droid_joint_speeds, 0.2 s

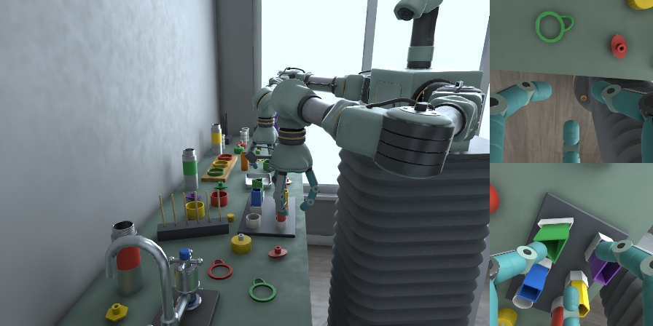R joints 96 48 -103 119 -121 96 55, 431 -219 149, 1 0 -100, -97 22 0, 56, tips 0 -36 146, 31 18 146, -31 18 146. L joints 91 54 -84 121 -126 117 -37, 418 250 211, 0 0 -100, 42 -91 0, 46, tips 0 31 146, 27 -16 146, -27 -16 146. Torso joints 411. Base. Camera 540 962 546, -3 -95 -31, -100 3 -2

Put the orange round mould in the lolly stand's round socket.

[0.09, 0.49, -0.17, -0.25, 0.04, -0.10, -0.64, 0.61, 0.000, 0.000, 0.000, 0.000, 0.000, 0.000, 0.000, 0.000, 0.000, -0.01, 0.00, 0.00, 0.00, -0.01, -0.01, 0.00, 0.68, 0.000, 0.000, 0.000, 0.000, 0.000, 0.000, 0.000, 0.000, 0.000, 0.005, 0.000, 0.000, 0.00]
